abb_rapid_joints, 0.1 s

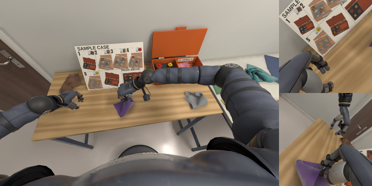R joints 67 31 -96 99 90 -33 -32, 437 37 954, 0 17 -99, 2 99 17, 0, tips 15 38 125, 25 49 125, 6 49 126, -10 43 56, -22 42 51. L joints 25 74 -53 122 35 -47 48, 446 299 958, 0 0 -100, -98 21 0, 28, tips 15 -25 124, 24 -68 125, 6 -68 125, -10 -40 66, -21 -39 60. Torso joints 830. Base. Head -8 58. Camera 118 -10 1527, 52 -7 -85, -14 -99 0
T_ROB_R: MoveAbsJ [66.6,30.8,-96.0,98.7,89.9,-32.8,-31.6], vmax, fine, tool0;
T_ROB_R: g_MoveTo 0.0;
T_ROB_R: Set_thumb [15.0,38.2,124.6];
T_ROB_R: Set_index [24.9,48.7,124.9];
T_ROB_R: Set_middle [6.1,48.7,126.1];
T_ROB_R: Set_ring [-9.8,42.5,55.7];
T_ROB_R: Set_little [-21.9,41.8,50.7];
T_ROB_L: MoveAbsJ [25.0,73.9,-53.3,122.0,34.9,-47.0,47.6], vmax, fine, tool0;
T_ROB_L: g_MoveTo 28.2;
T_ROB_L: Set_thumb [15.3,-25.1,124.1];
T_ROB_L: Set_index [23.6,-68.3,125.2];
T_ROB_L: Set_middle [6.1,-68.3,125.1];
T_ROB_L: Set_ring [-9.8,-40.3,65.9];
T_ROB_L: Set_little [-21.0,-38.7,60.0];
Set_torso [829.9];
Set_base [0.0,0.0,0.0];
Set_head [-7.9,58.0];

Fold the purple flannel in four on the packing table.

T_ROB_R: MoveAbsJ [61.1,32.1,-91.8,94.7,101.0,-33.8,-49.8], vmax, fine, tool0;
T_ROB_R: Set_thumb [19.7,74.1,106.1];
T_ROB_R: Set_index [18.3,33.4,117.0];
T_ROB_R: Set_middle [4.0,30.1,114.1];
T_ROB_R: Set_ring [-9.9,42.7,55.5];
T_ROB_R: Set_little [-21.6,41.8,50.6];
T_ROB_L: MoveAbsJ [25.0,73.9,-53.3,122.0,34.9,-47.1,47.6], vmax, fine, tool0;
T_ROB_L: g_MoveTo 28.6;
T_ROB_L: Set_thumb [15.3,-25.2,124.1];
T_ROB_L: Set_ring [-9.9,-40.6,66.2];
T_ROB_L: Set_little [-20.6,-38.4,59.5];
